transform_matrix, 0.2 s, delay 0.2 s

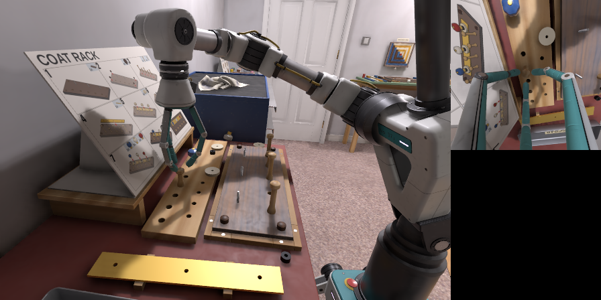R 661 -9 84, 0 0 -100, -67 74 0, 30, tips 0 -22 199, 19 11 199, -19 11 200. Base. Camera 551 505 362, 0 -91 -42, -100 -1 3
matrix: -0.739 -0.674 0.002 0.661 -0.674 0.739 0.001 -0.009 -0.002 0.000 -1.000 0.084; gripper: 0.030; thumb: 0.000 -0.022 0.199; index: 0.019 0.011 0.199; middle: -0.019 0.011 0.200
base: 0.000 0.000 0.000

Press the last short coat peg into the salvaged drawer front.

matrix: -0.739 -0.673 0.001 0.660 -0.673 0.739 0.001 -0.009 -0.001 0.000 -1.000 0.067; gripper: 0.019; thumb: 0.000 -0.015 0.199; index: 0.015 0.009 0.199; middle: -0.012 0.007 0.200
